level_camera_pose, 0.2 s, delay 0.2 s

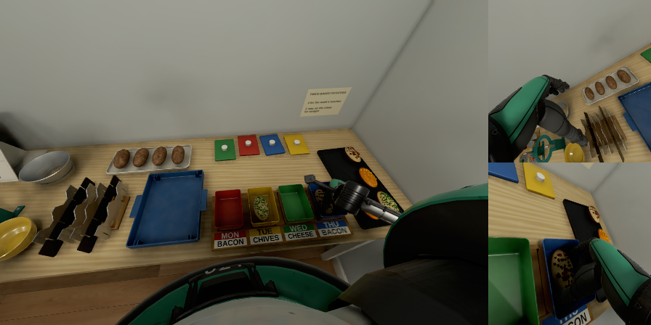R 304 552 277, 0 100 -1, 55 1 84, 63, tips 15 -6 124, 15 100 125, 7 44 74, -10 40 64, -22 39 59. L -483 124 271, 0 100 -1, 21 -1 -98, 96, tips 15 12 123, 21 -106 124, 4 -106 125, -13 -107 122, -28 -104 102. Base. Head -12 50. Camera 609, 0 77 63, 100 0 0
R576638319500600499555501584063t500500500i500500500m500500500r500500500l500500500 L379531318500600499521499402096t500500500i500500500m500500500r500500500l500500500 B500500500 E500500

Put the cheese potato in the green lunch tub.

R580622322500600499555501584063i500501500r500500502l500500501
